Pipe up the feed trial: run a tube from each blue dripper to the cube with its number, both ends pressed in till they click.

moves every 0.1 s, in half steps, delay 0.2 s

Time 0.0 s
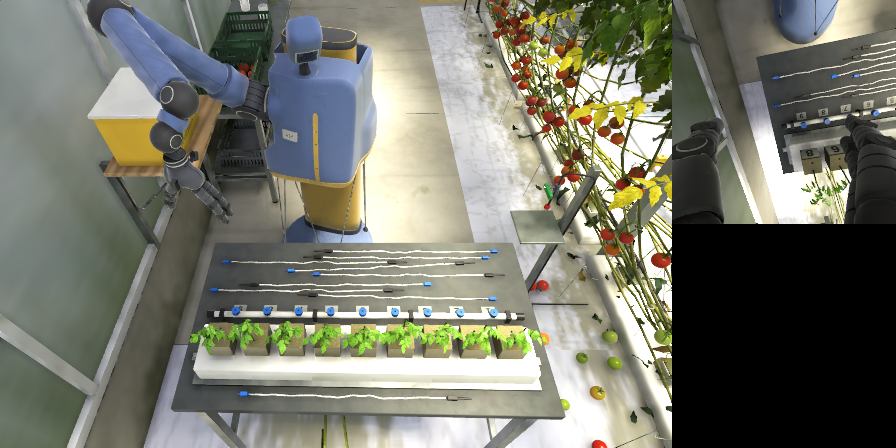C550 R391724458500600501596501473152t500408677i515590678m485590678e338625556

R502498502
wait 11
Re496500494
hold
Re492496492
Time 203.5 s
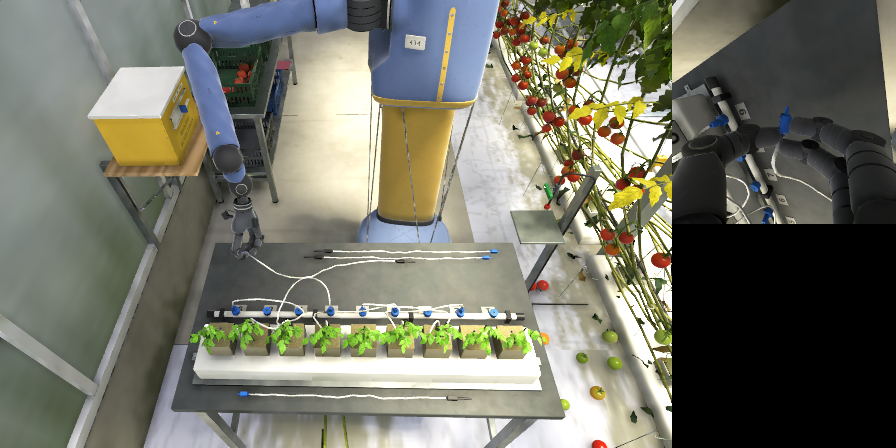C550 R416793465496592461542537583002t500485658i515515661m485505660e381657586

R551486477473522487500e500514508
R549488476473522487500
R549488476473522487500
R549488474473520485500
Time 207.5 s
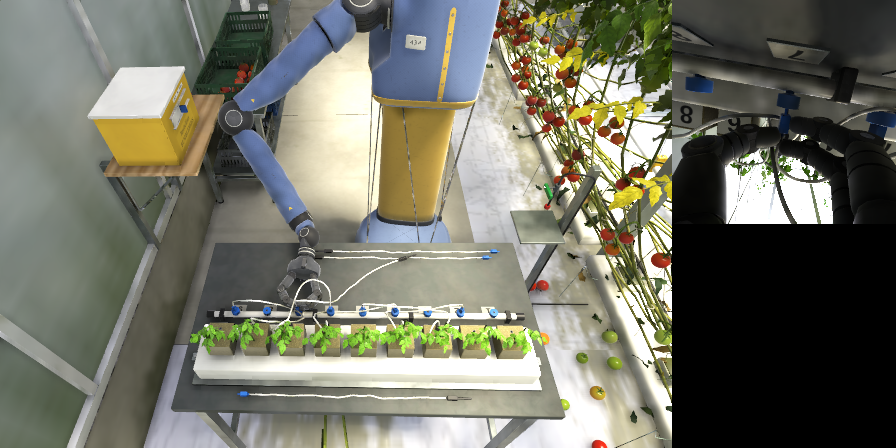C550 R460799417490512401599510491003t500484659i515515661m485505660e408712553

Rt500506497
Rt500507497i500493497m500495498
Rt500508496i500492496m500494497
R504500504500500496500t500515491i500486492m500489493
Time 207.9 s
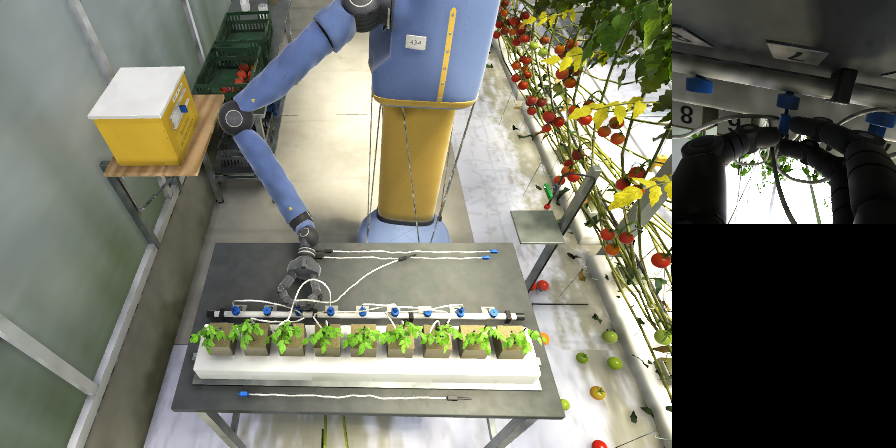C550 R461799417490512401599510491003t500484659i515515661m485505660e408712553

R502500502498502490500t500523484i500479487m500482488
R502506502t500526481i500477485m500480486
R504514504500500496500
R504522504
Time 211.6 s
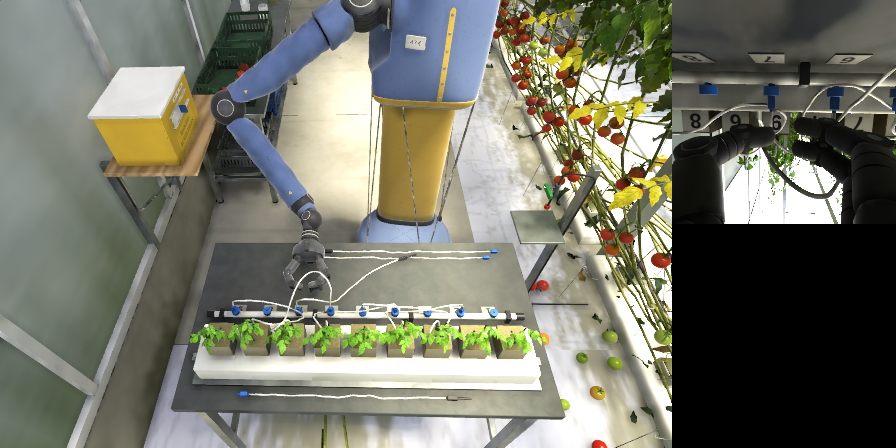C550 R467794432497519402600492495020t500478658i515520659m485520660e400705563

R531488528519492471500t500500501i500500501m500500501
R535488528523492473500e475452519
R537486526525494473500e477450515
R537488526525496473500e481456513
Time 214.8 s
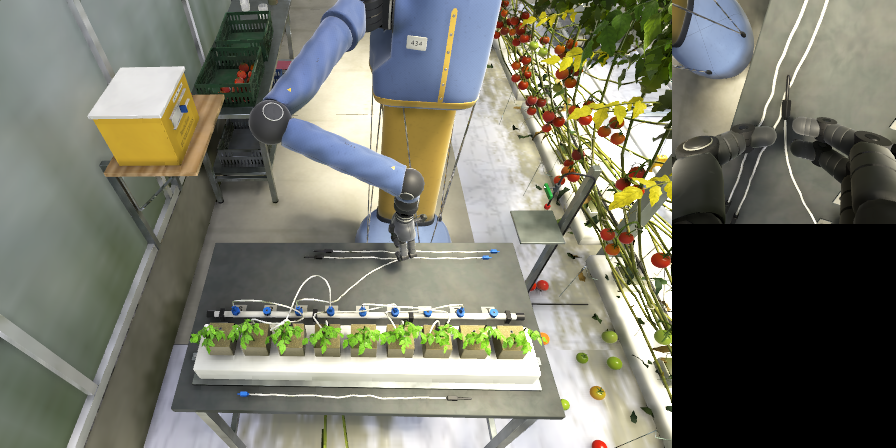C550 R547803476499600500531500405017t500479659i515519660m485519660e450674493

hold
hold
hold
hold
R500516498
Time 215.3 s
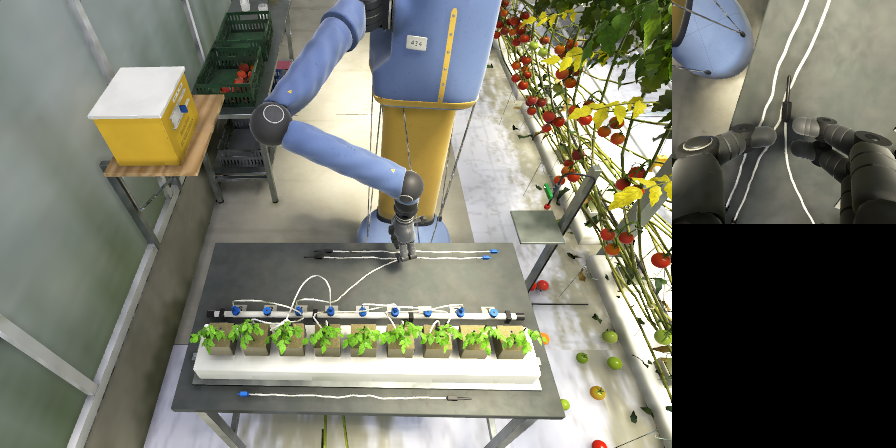C550 R547805476500600500531500405017t500479659i515519660m485519660e450675493

R498534496
R498538496500502500500
R500530498
R500524500
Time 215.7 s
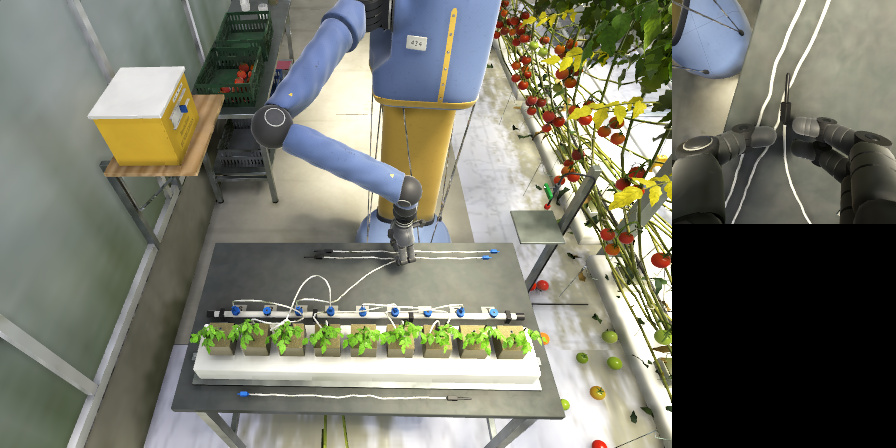C550 R546810475500600500531500405017t500479659i515519660m485519660e450677494

R502520500
R502516500
R502512498
R507506484e510500495
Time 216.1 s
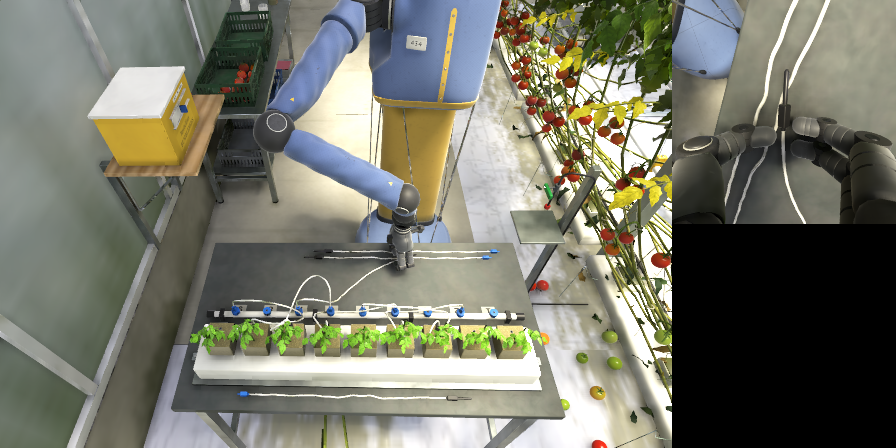C550 R546816475500600500530500405017t500479659i515519660m485519660e451682494

R514500469e517494489
R514500469
R509502480
hold
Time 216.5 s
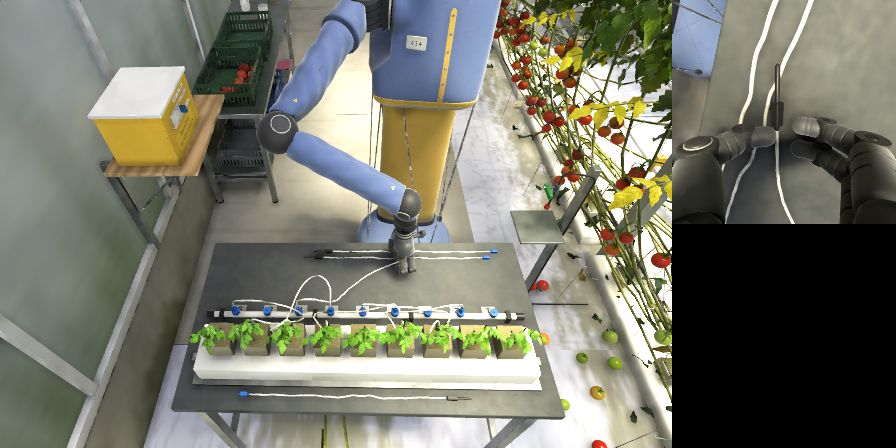C550 R548817470500600500530500405017t500479659i515519660m485519660e454682493

R502498500
hold
hold
hold
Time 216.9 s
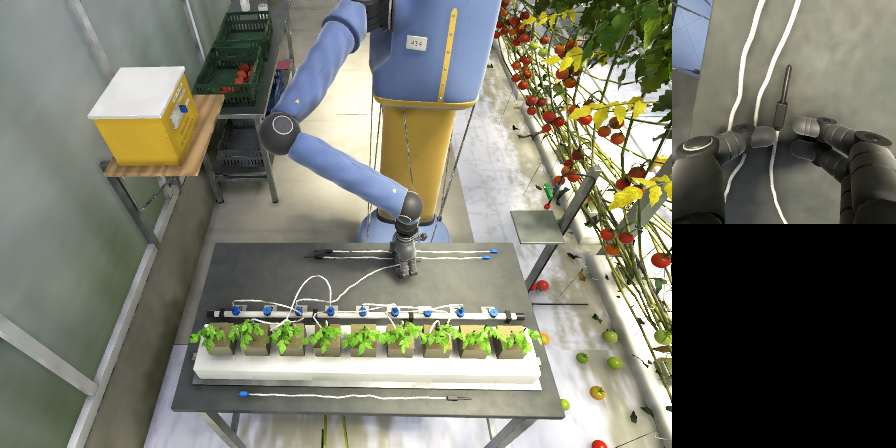C550 R548818468500600500530500405017t500479659i515519660m485519660e455682492

R512498503
R518500505
R514504505
R506506502
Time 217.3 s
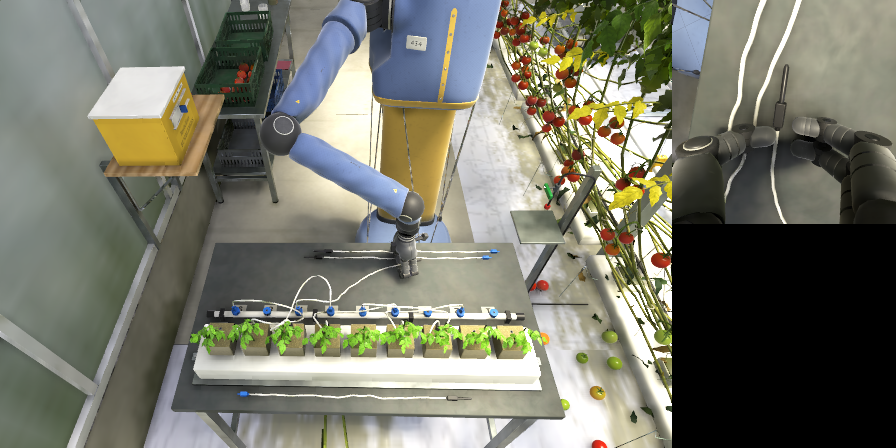C550 R549818468500600500530500405017t500479659i515519660m485519660e456683492

hold
Rt500504500i500496500m500496500
Rt500505500i500495500m500495500
hold
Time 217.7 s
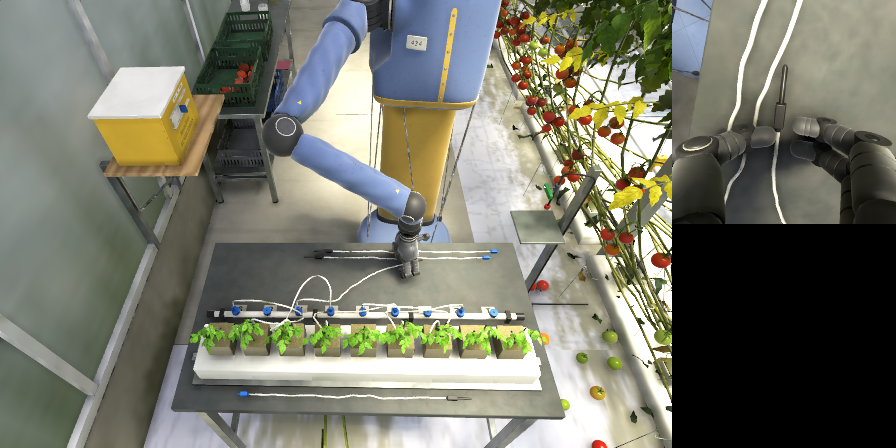C550 R550819468500600500530500405017t500479658i515519660m485519660e457684492

Rt500504500i500495500m500495500
Rt500503500i500496500m500495500
Rt500503500i500496500
R500502502t500498500i500501500m500495500
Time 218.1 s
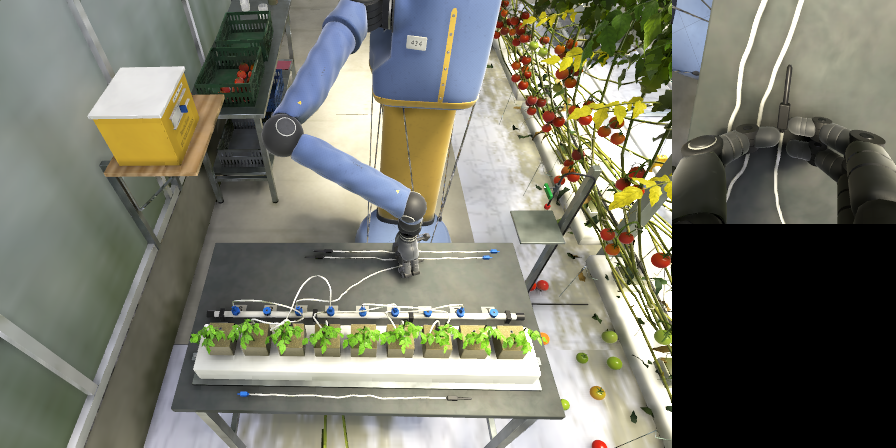C550 R550819468500600500530500405006t500484658i515513660m485513660e457684492

Rm500495500
hold
Rm500496501
Rt500500501m500499501
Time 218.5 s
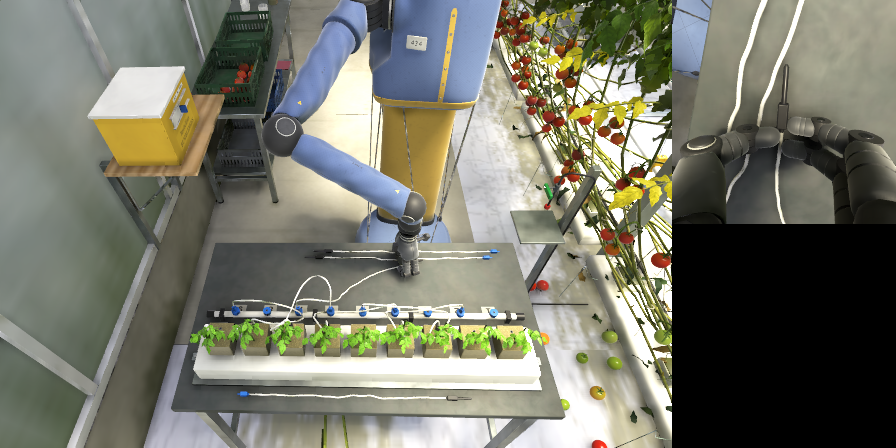C550 R550819468500600500530500405004t500484658i515513659m485507659e457684492

Rt500503500i500499500m500499500
Rt500505498i500497499m500498498
Rt500507497i500495498m500497497
Rm500496498
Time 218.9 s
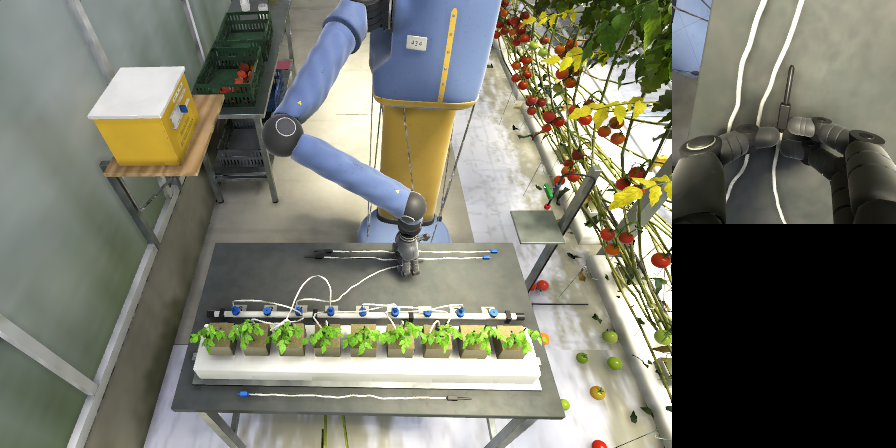C550 R550819468500600500530500405003t500484658i515513659m485506660e457684492

hold
Ri500496499
Rt500505498
hold
R502498502
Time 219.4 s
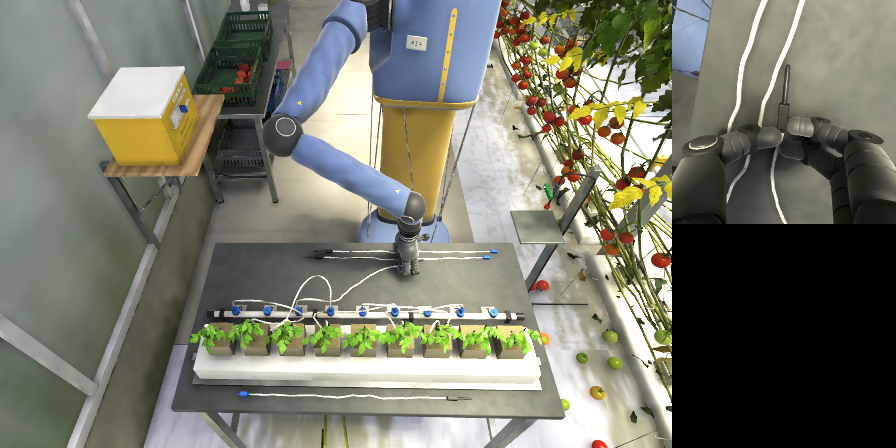C550 R550819468500600500530500405000t500486657i515512659m485505659e457684492

R500486502
R500472500
R500456498t500503499i500497499m500498499
R496446496498498500500t500502499i500498499e488464497
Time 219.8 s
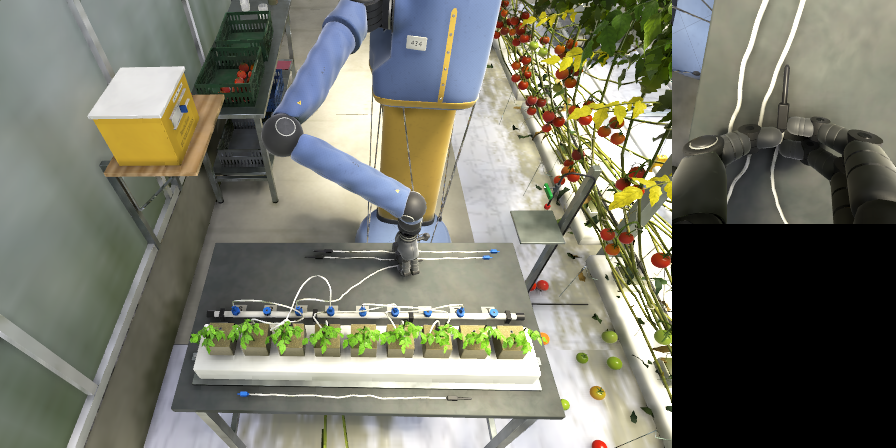C550 R550818468500600500530500405000t500486658i515512659m485505659e456683492

R491436488492492500500e478454501
R487428481488484499500m500498499e470446505
R483430475482478501500
R481438471478474501500
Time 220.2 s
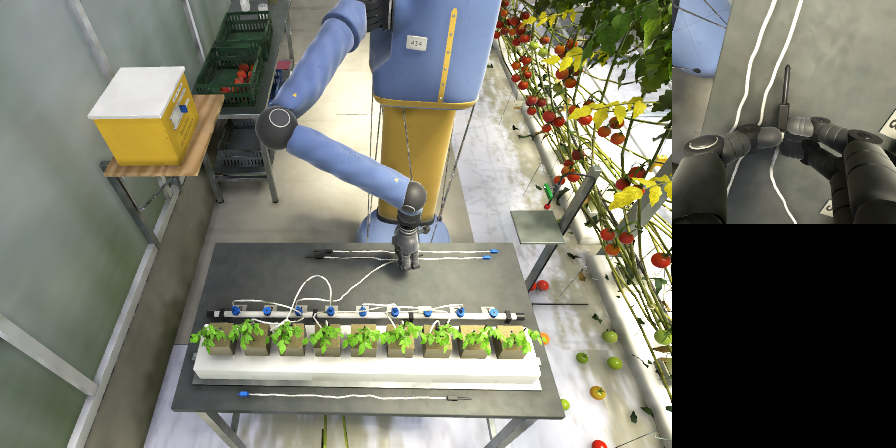C550 R549807467500600497533497406000t500486658i515512660m485505660e453675492

R478444469478474501500
R476448467478474503500t500503499i500497499
R476450461476474505500
R476454461476474507500e463468520
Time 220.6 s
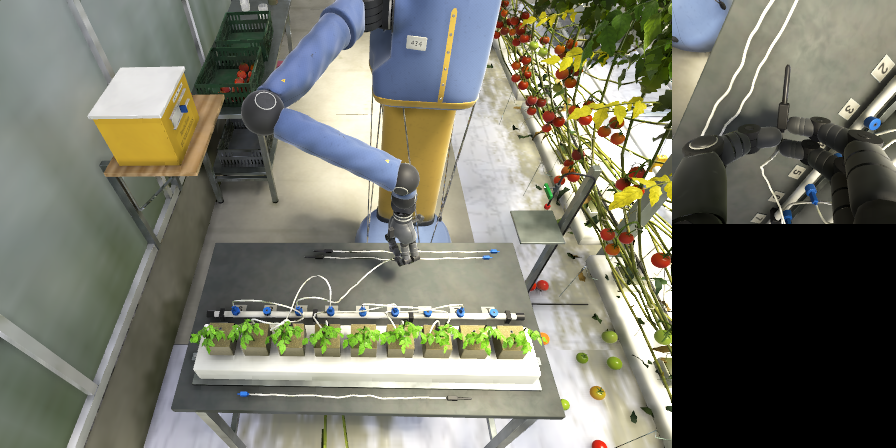C550 R544793460502598482550483415000t500486658i515512660m485505660e445665494

R474456459476474507500e463470524
R474458459476474507500e461474528
R472458455476476509500
R474460455476476509500t500504498m500497499
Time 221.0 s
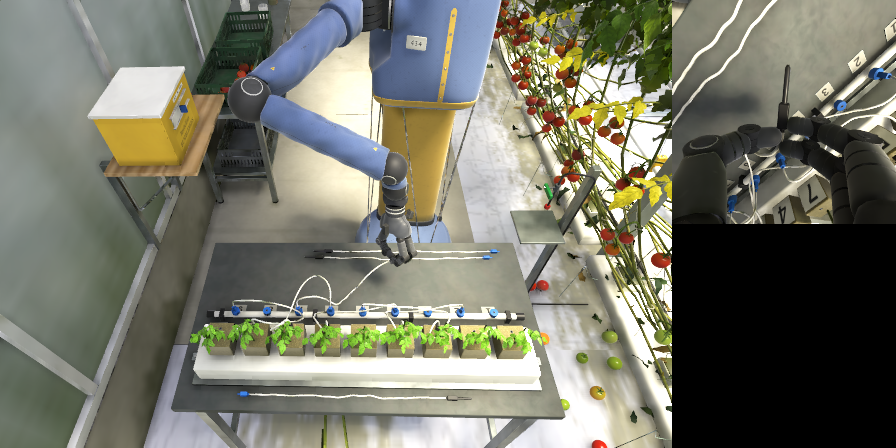C550 R538783450504594465567472431000t500486658i515512660m485505660e437657499

R474460453475476511500t500503499m500498499
R474462453475478513500e463490528
R478464451473478513500t500504498i500496498m500497498e469488528
R478464451473478513500m500496498
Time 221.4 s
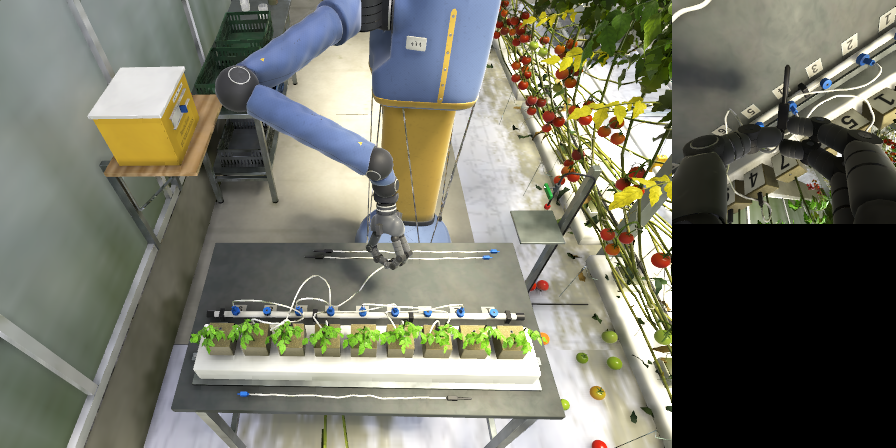C550 R532774439505586449580466451000t500486658i515512660m485505660e429653505

R478466451475480513500t500505497i500495498
R478464449473480515500t500506497m500495498
R479468447473480517500i500494498e475494523
R481470447473480517500e479492519
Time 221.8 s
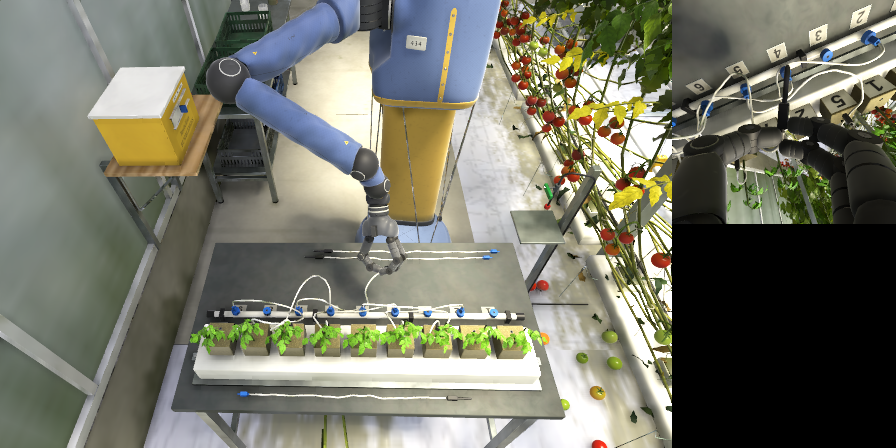C550 R527766427507575435590467471000t500486658i515512660m485505660e423650510

R483470445473482517500t500506497e483496515
R483472443473484519500e492498508
R485476441473484519500e494508508
R487482441473484519500m500495497
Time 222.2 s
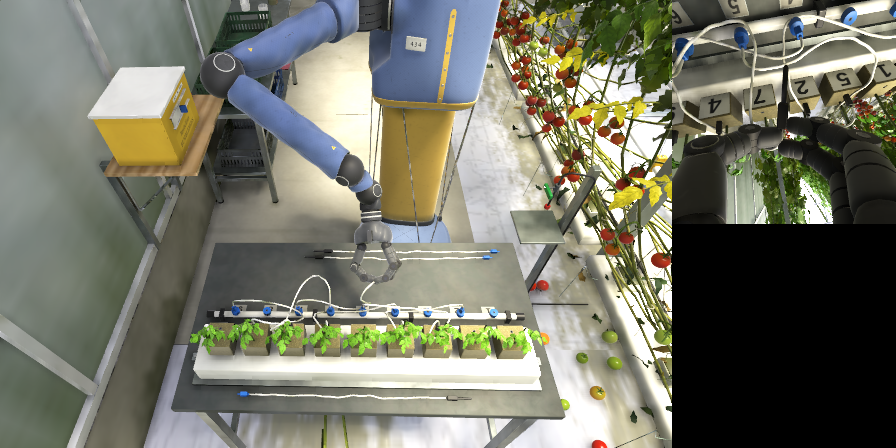C550 R522759414508562422597476491000t500486659i515511660m485504660e419648513

R487488437473486521500
R487496435475488521500
R489504437479490517500e496584508
R493512444483492511500e487606519
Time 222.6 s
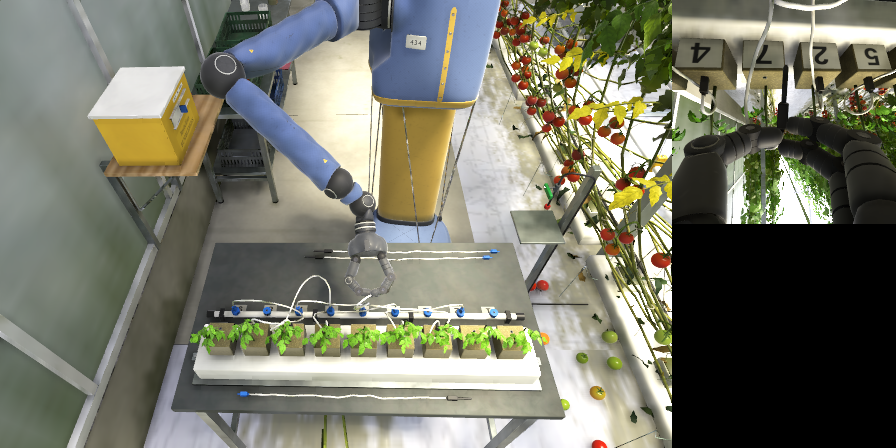C550 R518755400509548413599491506000t500487659i515511660m485504660e420649512

R492520458490496505500e502568506
R500518468494498502500e517532489
R505522480e519522485
R504522492t500505498i500496498m500497499
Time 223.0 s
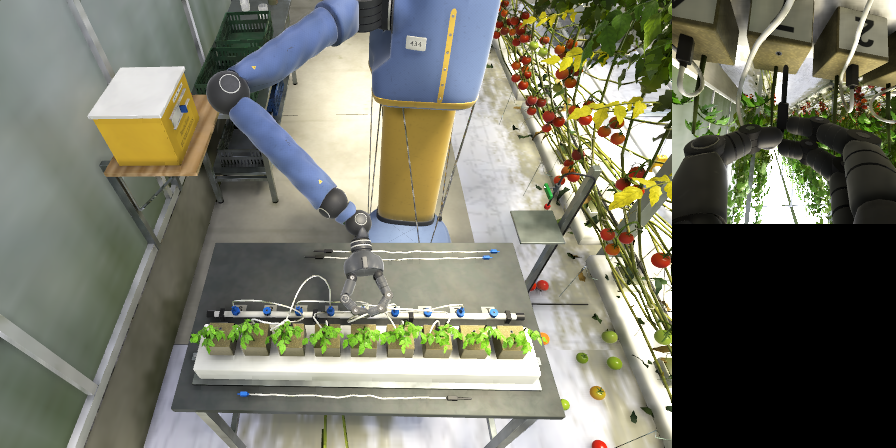C550 R515757387510539408599502511000t500487659i515511660m485504660e420663513

R504512500t500503499i500497499m500498499
hold
hold
hold
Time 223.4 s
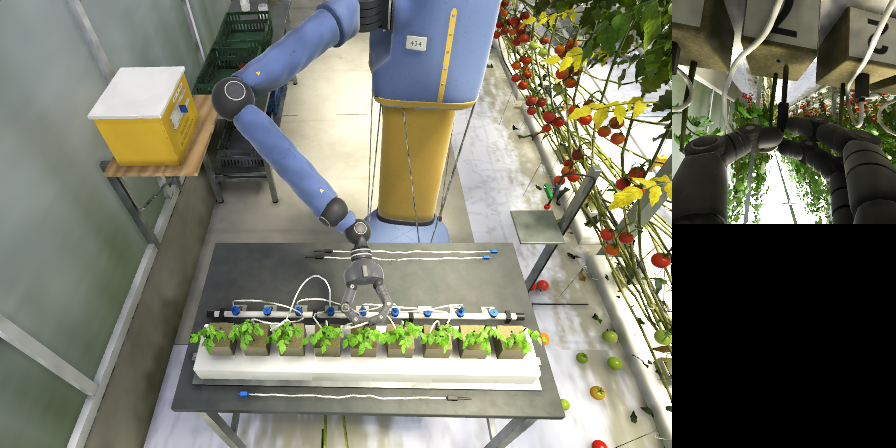C550 R515762383510538408599502512000t500486659i515511660m485504660e423666512

hold
hold
Rt500504498
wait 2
R492496500486500497500
R484498499474502493500e502554510
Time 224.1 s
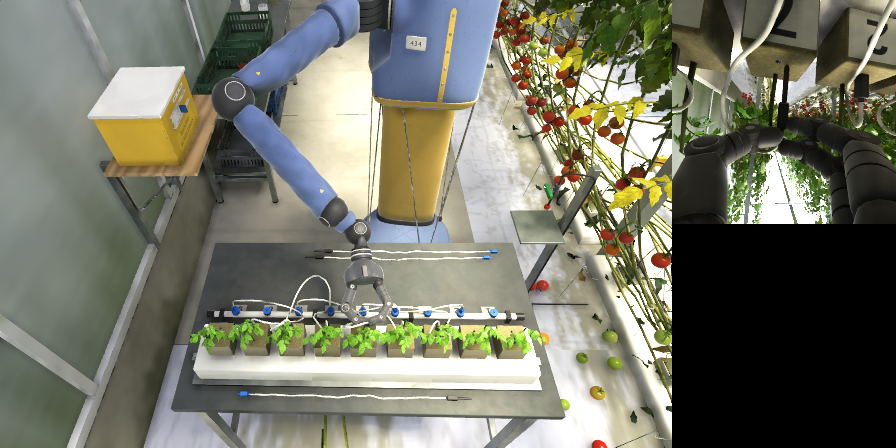C550 R515762384510537408599502512000t500486659i515512661m485504660e423666511

R486502505476502495500i500496498e499566516
R494502510482500497500t500505497i500495498m500497498e501554512
R500504510488500499500i500495497e506538504
R504508508490500500500t500506496i500494497m500496497
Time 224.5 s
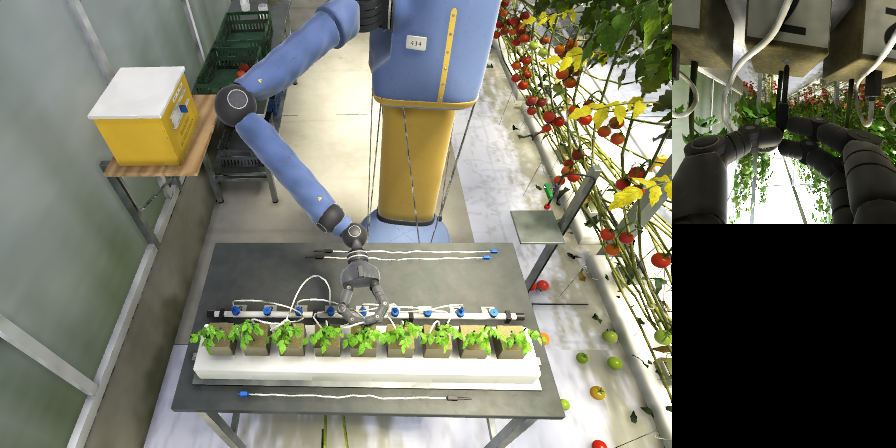C550 R513762383511526404599499511000t500486659i515512661m485504660e423674513

R504506506490500500500t500505497i500495497m500496498e510534500
R504506506490500500500t500504498i500497498m500498499e506540508
R502504506490500500500e505544510
R500506506490500500500e505542510
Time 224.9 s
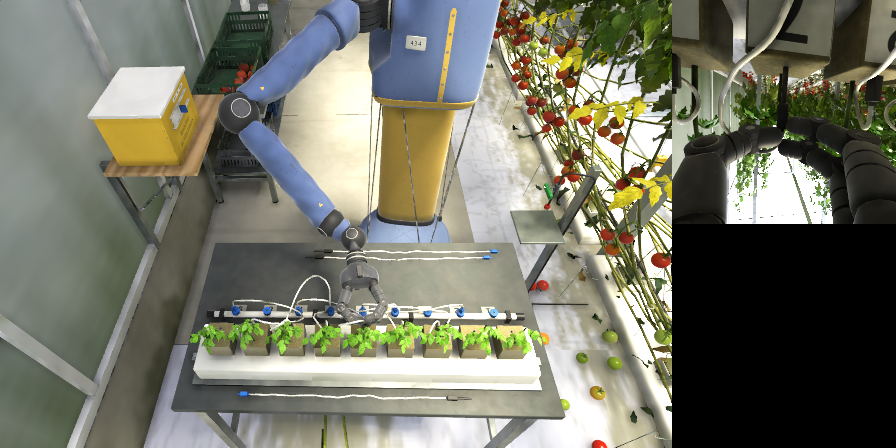C550 R513763385511518402599499511000t500486659i515511660m485504660e424680514

R500502504i500496499e504528506
R502500504
Ri500495498m500497498
Rt500505497
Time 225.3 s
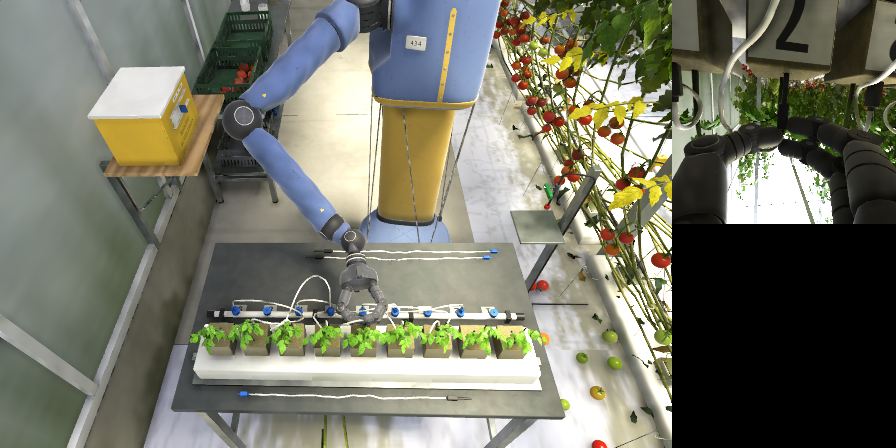C550 R512764385511512401599499511000t500486659i515512660m485504660e424687516

R504498502498500500500t500508496i500493497m500495497
R502500506492500500500t500515491i500487493m500489493
R502504510486500499500t500523484i500481488m500482488
R502512510486500499500t500525481i500478486m500480486
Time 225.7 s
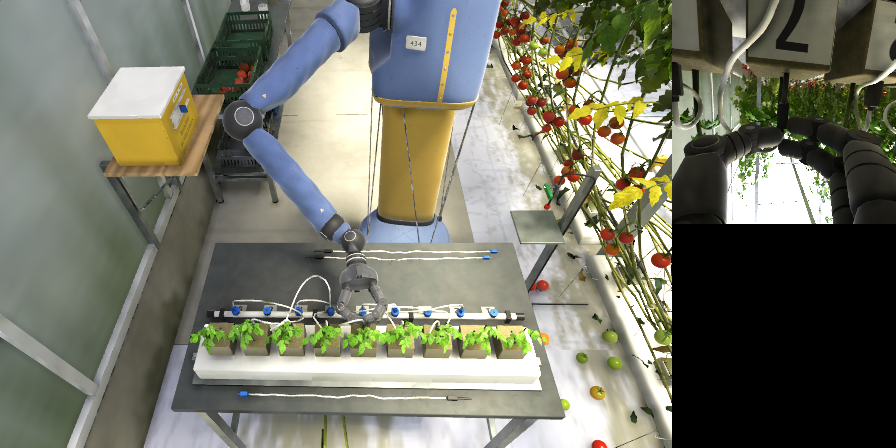C550 R513764386511512401599499511000t500487659i515511660m485504660e424688516

R500520510488500499500
R500528508t500524481i500480488m500480486e522532495
R500536504m500479486
R500536502
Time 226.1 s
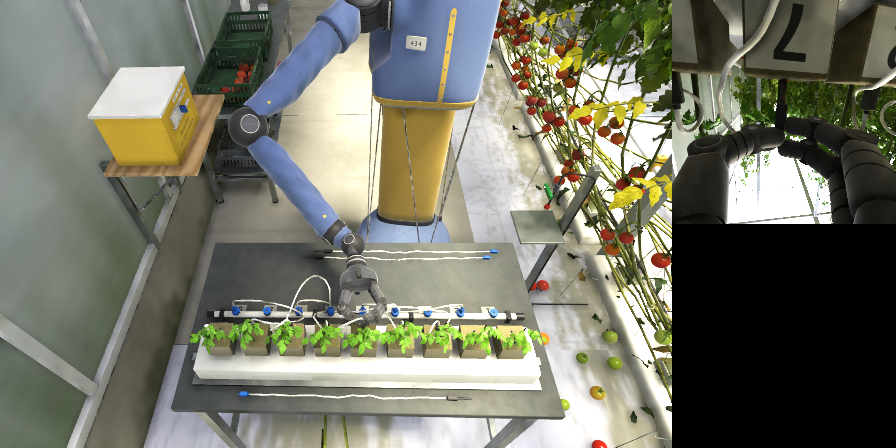C550 R513766387511503401599499511000t500489659i515508659m485503659e427695516

R498546504500500502500i500480488
R498550502
R498536502
R498536502
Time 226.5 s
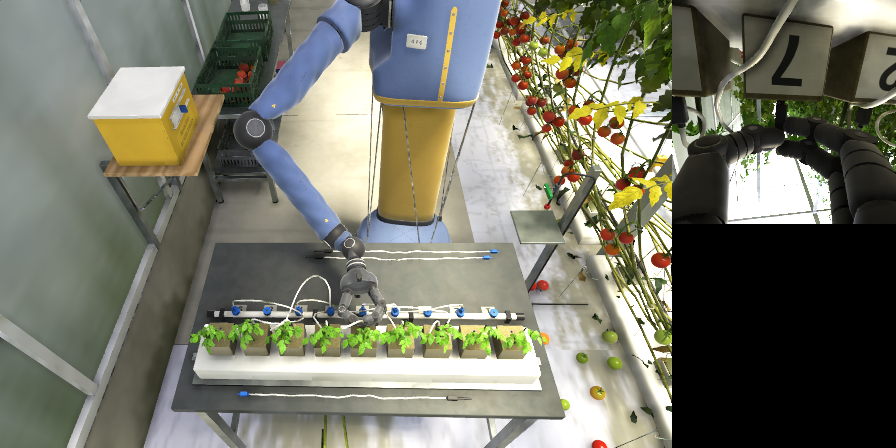C550 R513772388511502401599499511000t500489659i515508659m485503659e430699516

R498534502
R498520502e502504498
R498504502e498496498
R498502502
